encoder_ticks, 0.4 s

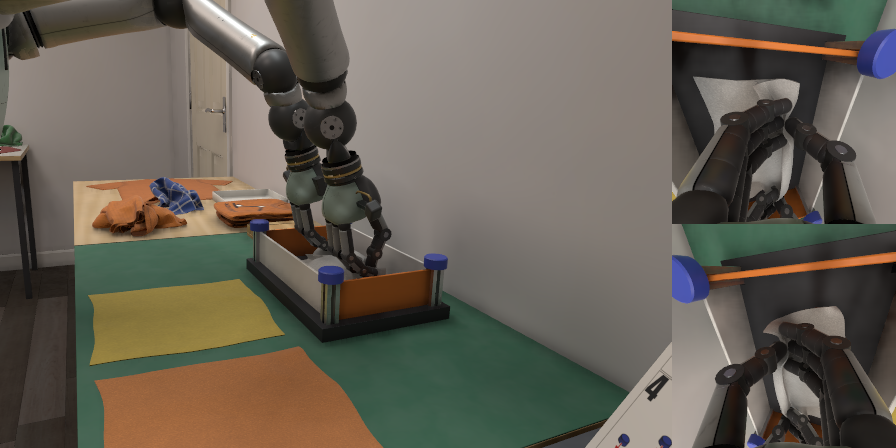R joints 107 28 -122 96 -56 -5 -22, 629 -156 75, 32 1 -95, -95 0 -32, 0, tips 0 -6 143, 23 4 146, 0 11 148, -23 5 145. L joints 108 2 -125 84 -55 2 -7, 630 -2 74, 32 -1 -95, 95 1 32, 0, tips 0 10 144, 23 -1 145, 0 -7 148, -23 -2 145. Torso joints 655. Base. Camera 223 -854 330, 43 87 -23, 90 -44 4
3262,2362,656,3145,1407,1986,1795,0,0,-6,143,23,4,146,0,11,148,-23,5,145,3272,2072,625,3000,1427,2074,1971,0,0,10,144,23,-1,145,0,-7,148,-23,-2,145,655,0,0,2048

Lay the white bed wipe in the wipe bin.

3230,2336,650,3073,1427,2002,1761,0,0,-2,142,23,4,145,0,5,145,-23,5,146,3240,2053,608,2929,1445,2087,1935,0,0,5,142,23,-2,145,0,0,145,-23,-2,145,655,0,0,2048
